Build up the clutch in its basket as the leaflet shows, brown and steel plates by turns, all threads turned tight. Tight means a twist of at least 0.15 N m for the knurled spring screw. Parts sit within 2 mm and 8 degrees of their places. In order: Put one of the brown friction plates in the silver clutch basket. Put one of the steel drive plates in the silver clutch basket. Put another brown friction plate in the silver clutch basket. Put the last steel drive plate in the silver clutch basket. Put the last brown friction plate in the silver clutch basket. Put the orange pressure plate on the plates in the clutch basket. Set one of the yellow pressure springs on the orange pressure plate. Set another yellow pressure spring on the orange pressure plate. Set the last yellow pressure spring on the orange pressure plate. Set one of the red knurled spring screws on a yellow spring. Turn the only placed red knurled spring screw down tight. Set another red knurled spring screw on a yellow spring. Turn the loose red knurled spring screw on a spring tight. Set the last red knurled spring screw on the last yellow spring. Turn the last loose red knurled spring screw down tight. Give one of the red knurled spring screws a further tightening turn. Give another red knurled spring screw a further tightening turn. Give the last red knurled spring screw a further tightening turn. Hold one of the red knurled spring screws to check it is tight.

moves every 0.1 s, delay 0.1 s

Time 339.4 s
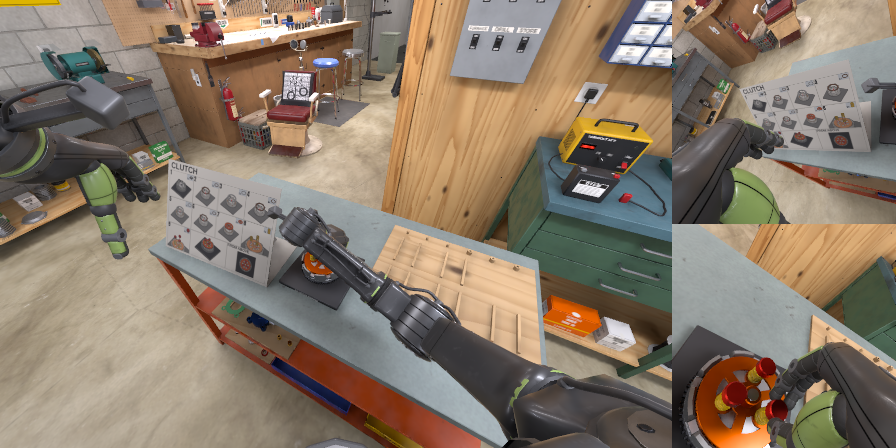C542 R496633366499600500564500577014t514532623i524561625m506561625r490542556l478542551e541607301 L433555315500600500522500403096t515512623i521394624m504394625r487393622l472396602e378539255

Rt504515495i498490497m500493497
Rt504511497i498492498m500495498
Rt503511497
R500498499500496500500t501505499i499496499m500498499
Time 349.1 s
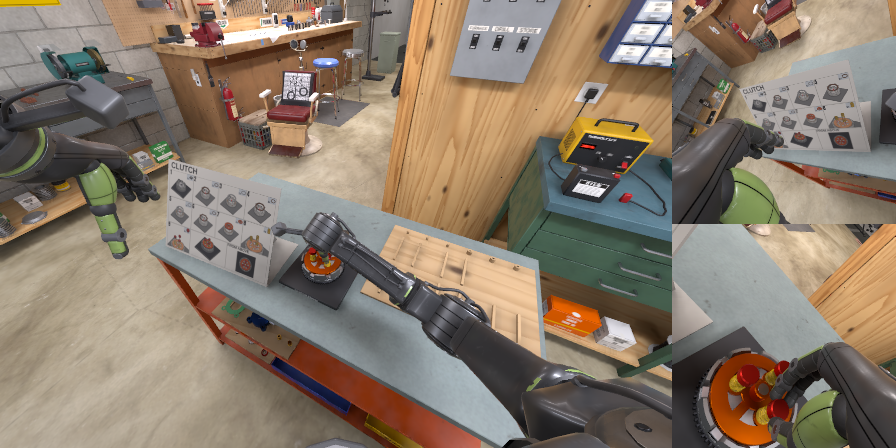C542 R496634366500600500523500597014t513534624i524561625m506563625r490541558l478541552e554608302 L433555315500600500522500403096t515512623i521394624m504394625r487393622l472396602e378539255

R501498499500521500500t506522491r499501499
R502498499500519499500
R502498499499518499500
R502498499500513500500
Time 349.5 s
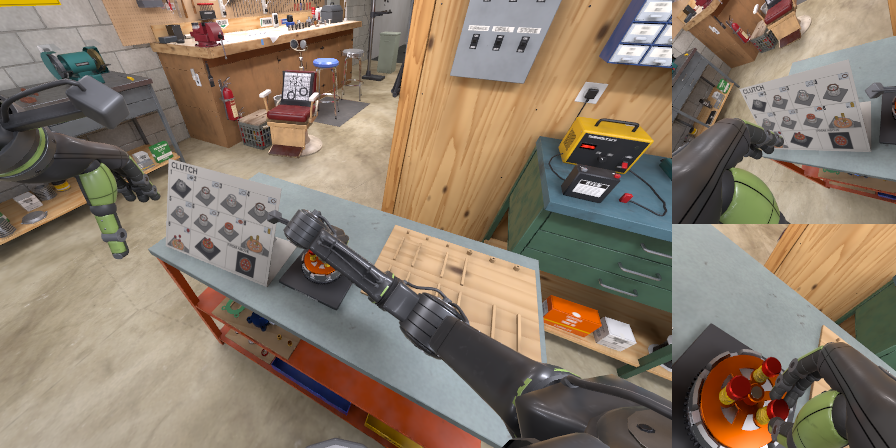C542 R496634366500600500554500584014t513533624i524561625m506563625r490542556l478541551e544607302 L433555315500600500522500403096t515512623i521394624m504394625r487393622l472396602e378539255

hold
R502498499500501500500t508522491r500501499
hold
Rt507519494i498491497m499490496
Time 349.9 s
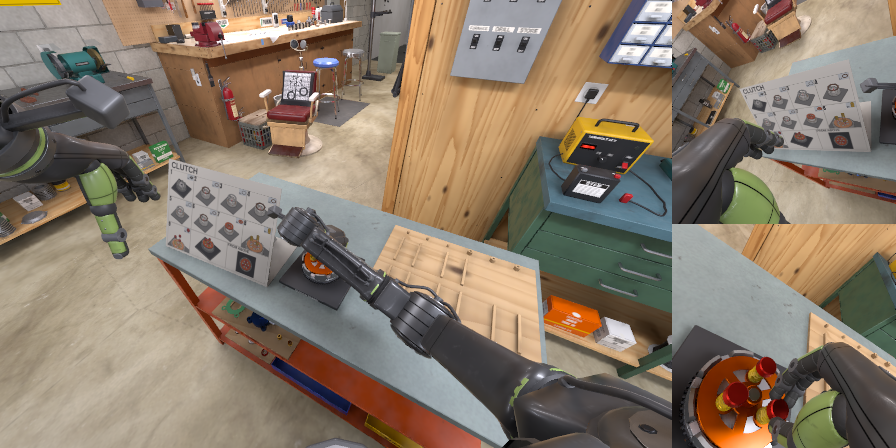C542 R496634366500600500563500578013t513533623i524561625m506563625r490542556l478541551e541606302 L433555315500600500522500403096t515512623i521394624m504394625r487393622l472396602e378539255

R502498499500496500500t502508498i499496499m500496499
R502498499500489500500t499500500i500501500m500501500r500499500e511499503
R501498499500476500500t499498500i500503500m501503500
R501498499500464500500t499497500i500503500m500504500
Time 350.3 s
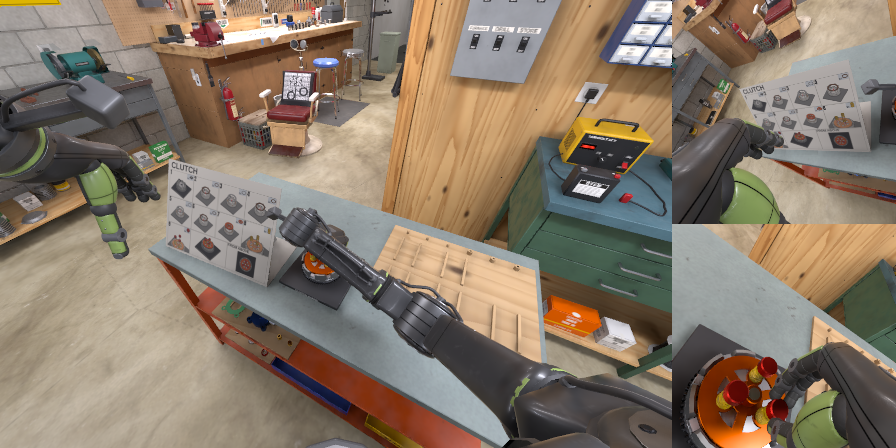C542 R496634366500600500557500582015t513532624i525562625m506563625r490543556l478541551e543607302 L433555315500600500522500403096t515512623i521394624m504394625r487393622l472396602e378539255

R502499498500458500500
R501499498500456501500m500501500
R501500498500455501500t500499500r500500502l500499501
R501499499501455501500t501499500r500499502l501498502e538491504
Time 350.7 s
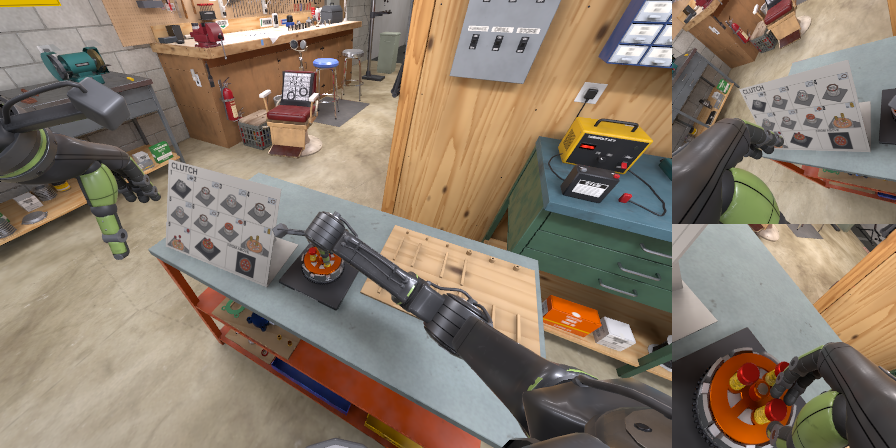C542 R496634366501600499503501600021t512529624i525565625m506566625r490542556l478541551e558608302 L433555315500600500522500403096t515512623i521394624m504394625r487393622l472396602e378539255

R501499499501455500500t502499500i499501500r500499505l501499505
R501499499500456500500t502499500l500499504
R501498500500470501500
R501498500r500500502l500500503
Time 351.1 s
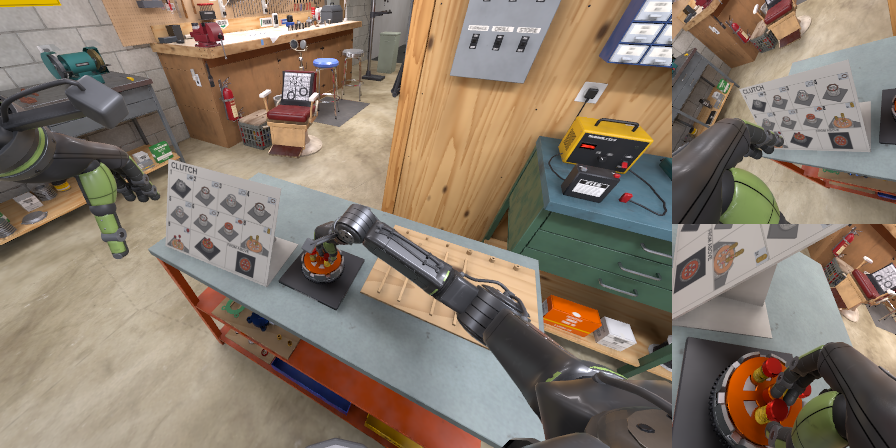C542 R496634365502600500441501581023t514528624i524565625m506566625r490541560l479540555e572603304 L433555315500600500522500403096t515512623i521394624m504394625r487393622l472396602e378539255

R500499499500498501500t501499500r500500502
Rr500500502l501501503
Rr500500502l501500502
Rr500500502
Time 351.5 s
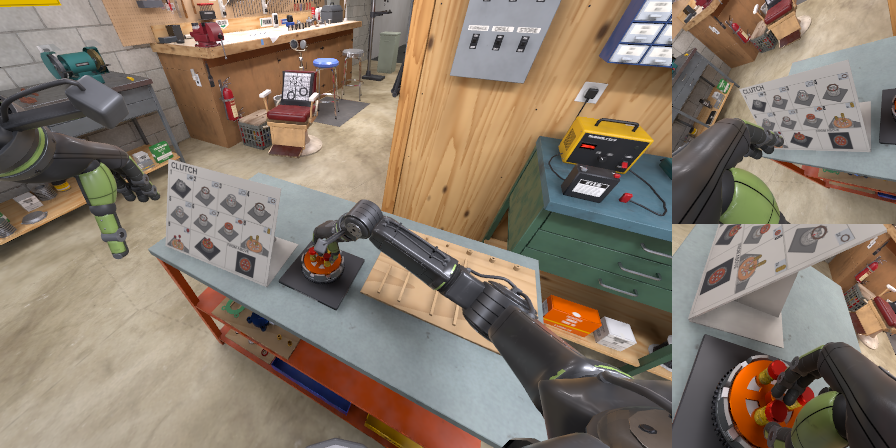C542 R496633366500600500433500574024t515527624i524566625m506566625r490541563l478540558e573602305 L433555315500600500522500403096t515512623i521394624m504394625r487393622l472396602e378539255

Rr500500502
R501500498r500500502
hold
R500499498
hold
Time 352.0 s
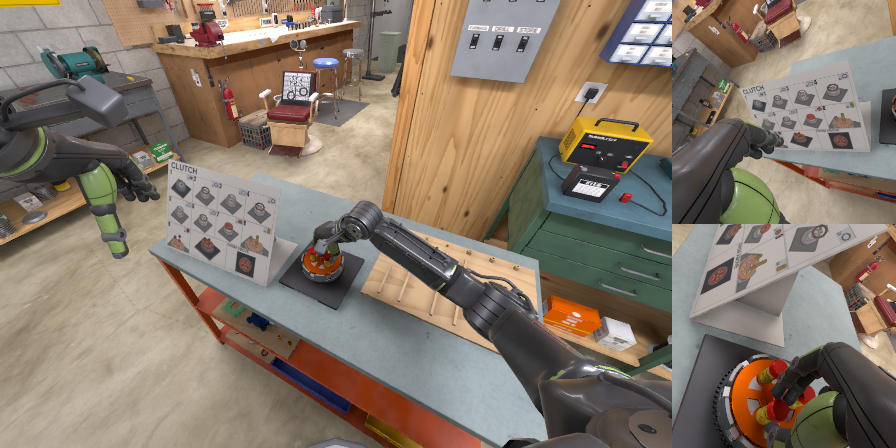C542 R496634365500600500433500574024t515527624i524566625m506566625r490540566l479539559e573602304 L433555315500600500522500403096t515512623i521394624m504394625r487393622l472396602e378539255

R500498499500499500500
Rt500504500i500496500m500495500
R502499500
Ri500496500m500498500
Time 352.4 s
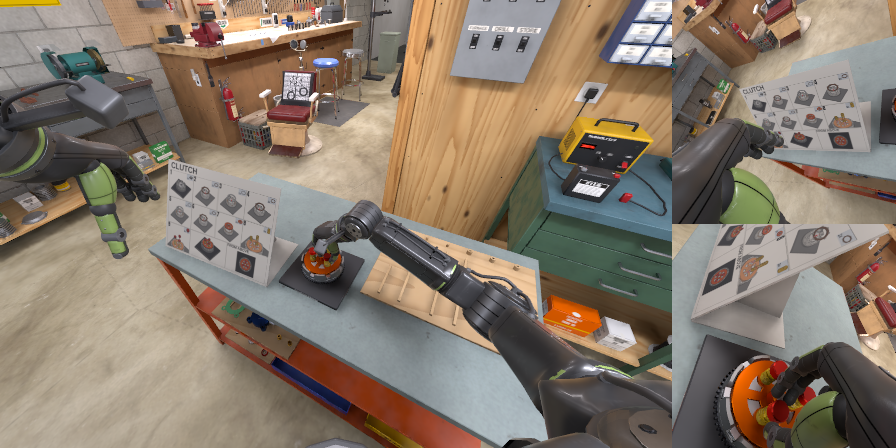C542 R496633365500600500433500574023t515528624i524565625m506566625r490540566l479539559e573602305 L433555315500600500522500403096t515512623i521394624m504394625r487393622l472396602e378539255

Rt500503500i500495500m500501499
R501499499500504500500t500503500i500501500
R501499499500513500500i499498499m500496499
R501500499500522500500t501514495i498492497m500491497r500500498l500500499
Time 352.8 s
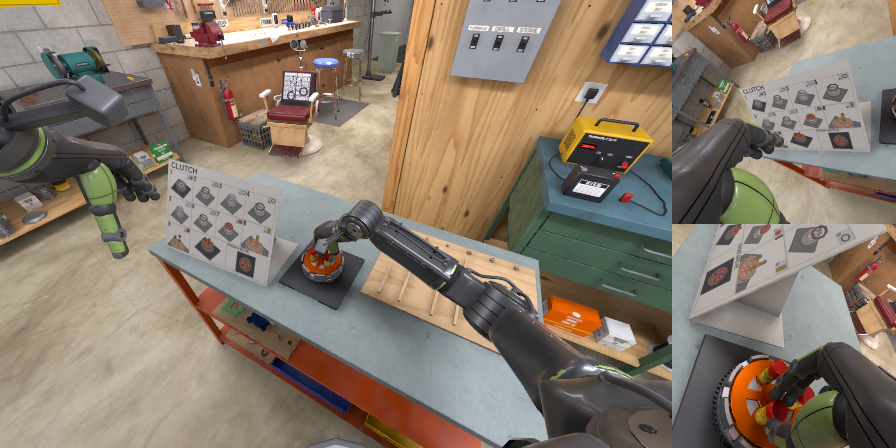C542 R496633365500600500434500575017t515531624i524562626m506565625r490540566l479539559e573602304 L433555315500600500522500403096t515512623i521394624m504394625r487393622l472396602e378539255

R500499499500530500500t503523491i498486495m499486495r500500497l500500497
R500499499500536500500t504525489i498486495m499486494
R501499499500538500500t506527488i498485494m499484493r500500497
R501499499500536500500t508528488r500500497l501501498
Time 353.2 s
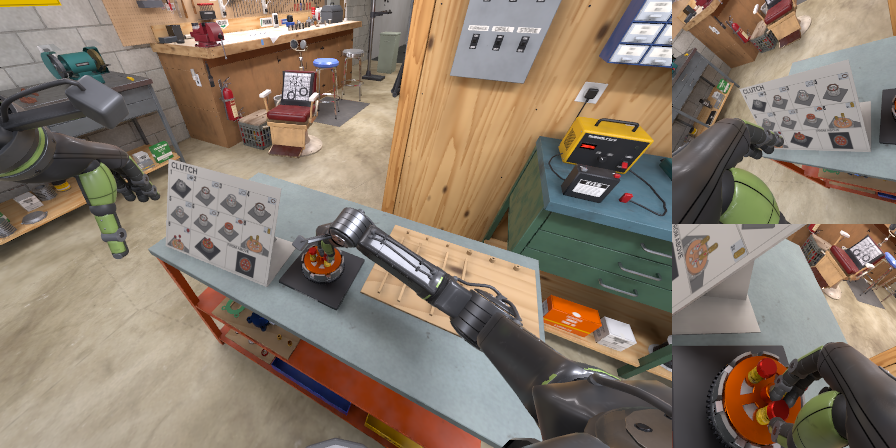C542 R496634365500600500470500596013t512533623i524560625m506564625r490540563l479540557e567606303 L433555315500600500522500403096t515512623i521394624m504394625r487393622l472396602e378539255

R502498500499533500500t509527488m499483493l501501498
R502498500499528500500t511527488i496488495r500500497l501501498e474498503
R502498500500523499500m499483492l500500498
R503498499500520499500t512527488r500501497l500500498
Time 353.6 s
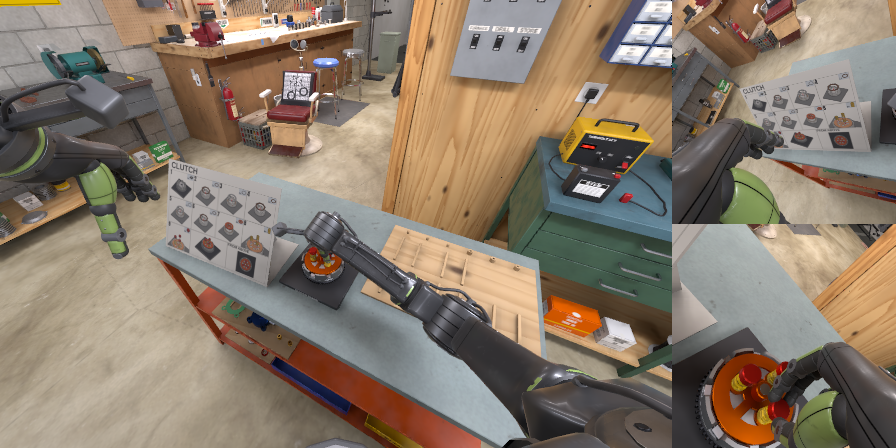C542 R496634365500600499518501598012t510535623i525559624m506564625r490540560l479540554e555608302 L433555315500600500522500403096t515512623i521394624m504394625r487393622l472396602e378539255

R503498499500519500500
R503498499500519500500t513527488m498482492r500501498l500501498
R503498499499519500500
R503498499499517500500t514527488i496487495r499501498
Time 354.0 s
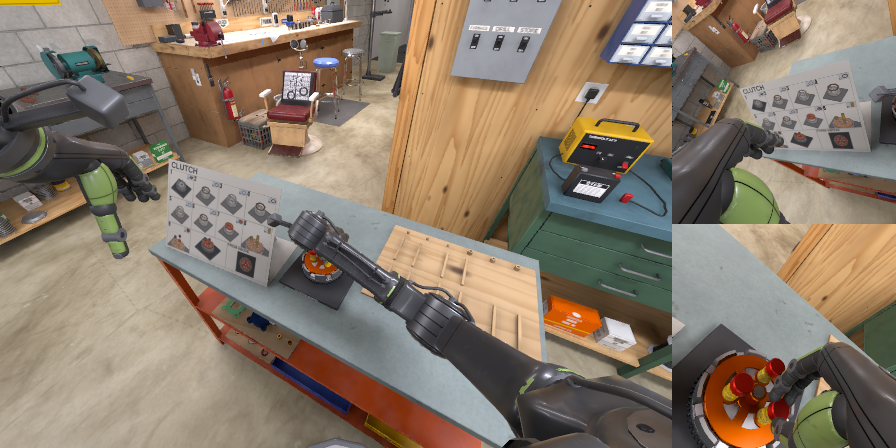C542 R496633366500600500545500589012t510534623i525559624m507564625r490541558l479541552e547607302 L433555315500600500522500403096t515512623i521394624m504394625r487393622l472396602e378539255

R503498499
hold
hold
R503498499500495500500t508517494i498492497m500489496r500501500
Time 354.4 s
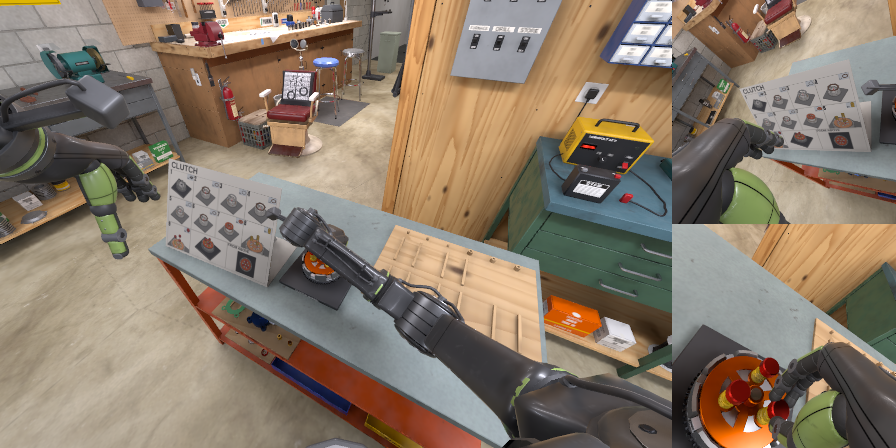C542 R496633366500600500558500581012t513534623i524560625m506563625r490542556l478541551e543606302 L433555315500600500522500403096t515512623i521394624m504394625r487393622l472396602e379539255

R503498499500487500500t501503499i500498499m500498499r501500500
R503499499500476500500t499498500i500502500m500502500r500499500e525502502
R503499499500466500500t499497500i500504500m500504500r500499500
R503499499500461500500t498497500m500504500r499500500
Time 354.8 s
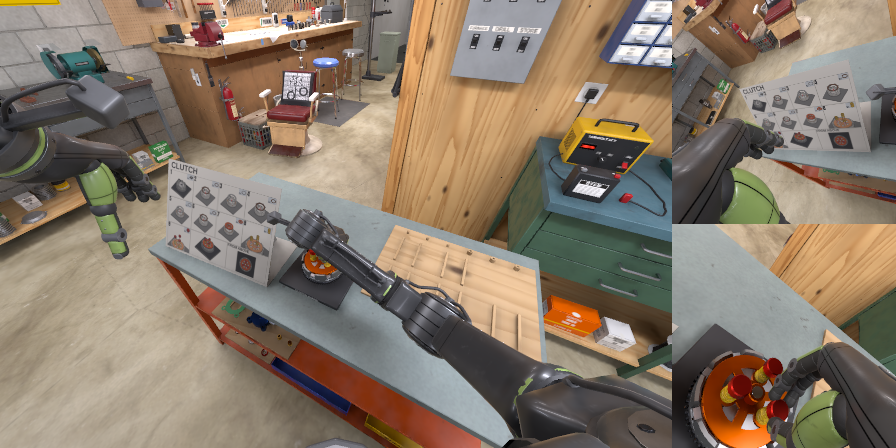C542 R496633366500600500542500591015t514532624i525561625m506564625r490542556l478541551e548607302 L433555315500600500522500403096t515512623i521394624m504394625r487393622l472396602e379539255

R502499499500460500500m500502500
R500499499500459501500m500499500
R500499499501462501500
R500498499501476501500m500499500
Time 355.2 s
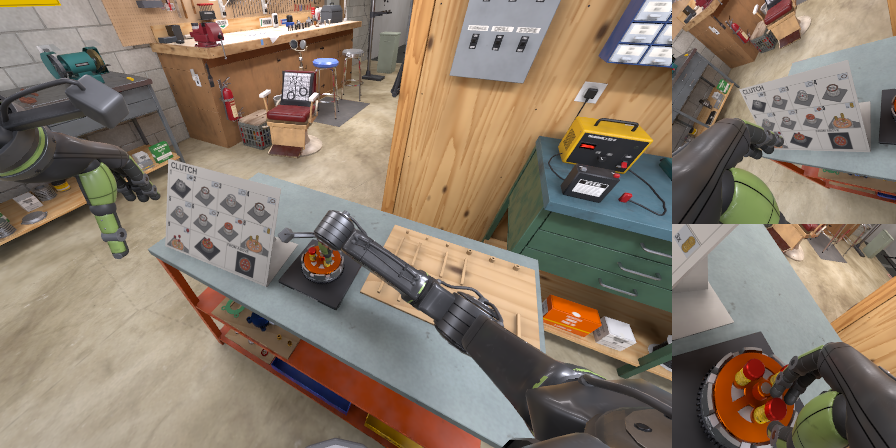C542 R496634366501600499486501599021t512530624i525565625m506567625r490542556l478541551e562607303 L433555315500600500522500403096t515512623i521394624m504394625r487393622l472396602e378539255

Rt501499500r500500502l500499501
Ri499500500l500499502
Rt502498500i499501500r501497503l501497503
R501499499t502503501i499497501m501495500r500499508l501498508
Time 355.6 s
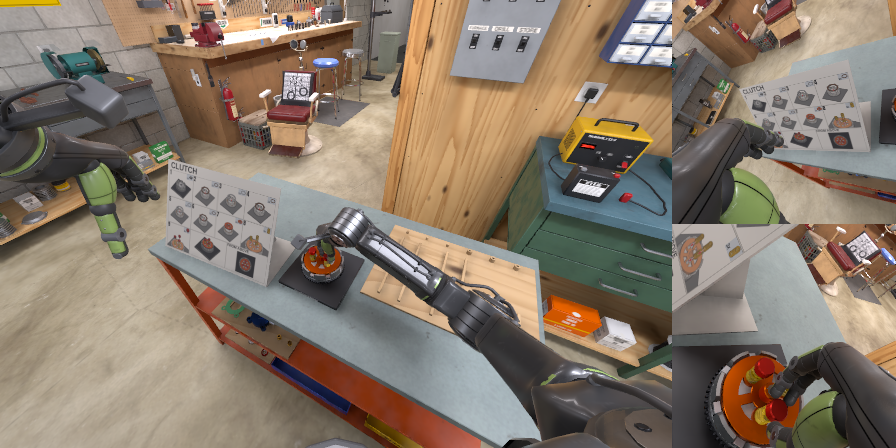C542 R496633366500600500466501594021t513529624i525564625m506566625r490542558l478541552e567606303 L433555315500600500522500403096t515512623i521394624m504394625r487393622l472396602e378539255

hold
R501500499i500496501m500495500
Rt501505500i500499500m500500499r500500502l500501501
R501500498t501506498i499496498m500496498
